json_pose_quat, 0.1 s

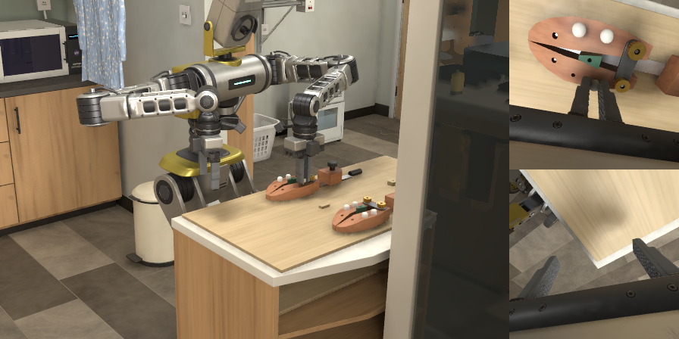R 307 -338 109, 0 0 -100, 87 -49 0, 106. L 418 -79 66, 0 0 -100, 17 99 0, 14. Base. Camera 1502 -1495 712, -63 70 -33, 74 67 1
{"right": {"position": [0.307, -0.338, 0.109], "rotation": [0.001, -0.862, -0.507, 0.000], "gripper": 0.106}, "left": {"position": [0.418, -0.079, 0.066], "rotation": [0.001, 0.084, 0.996, -0.001], "gripper": 0.014}, "base": [0.000, 0.000, 0.000]}

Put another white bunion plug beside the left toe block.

{"right": {"position": [0.307, -0.337, 0.109]}, "left": {"position": [0.418, -0.079, 0.062], "gripper": 0.000}}
